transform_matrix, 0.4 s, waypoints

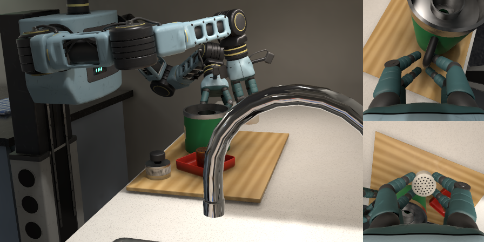R 529 -7 141, 20 7 -98, 35 -94 0, 30, tips 19 -22 131, 19 24 131, -19 23 131, -19 -22 131. L 412 112 75, 22 -60 -76, -94 -35 0, 8, tips 18 12 131, 19 -12 131, -19 -12 131, -19 12 131. Camera 790 -1295 473, -32 91 -27, 95 32 -4
right matrix: 0.917 0.346 0.201 0.529 0.339 -0.938 0.069 -0.007 0.212 0.005 -0.977 0.141; gripper: 0.030; thumb: 0.019 -0.022 0.131; index: 0.019 0.024 0.131; middle: -0.019 0.023 0.131; ring: -0.019 -0.022 0.131
left matrix: 0.264 -0.938 0.225 0.412 -0.717 -0.347 -0.605 0.112 0.645 -0.001 -0.764 0.075; gripper: 0.008; thumb: 0.018 0.012 0.131; index: 0.019 -0.012 0.131; middle: -0.019 -0.012 0.131; ring: -0.019 0.012 0.131

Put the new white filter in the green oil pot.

right matrix: 0.845 0.505 0.179 0.450 0.494 -0.863 0.104 0.001 0.207 0.001 -0.978 0.216; gripper: 0.016; thumb: 0.018 -0.011 0.127; index: 0.019 0.005 0.124; middle: -0.019 0.004 0.124; ring: -0.019 -0.004 0.125
left matrix: 0.264 -0.938 0.225 0.412 -0.717 -0.347 -0.604 0.112 0.645 -0.002 -0.764 0.075; gripper: 0.007; ring: -0.019 0.011 0.131
